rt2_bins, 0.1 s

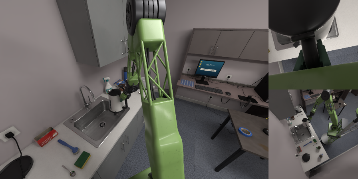R 720 5 250, 39 30 -87, 62 -78 1, 24. Base. Camera 23 161 846, 77 -32 -55, -38 -92 0

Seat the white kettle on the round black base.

0 128 128 128 129 127 128 255 127 127 130
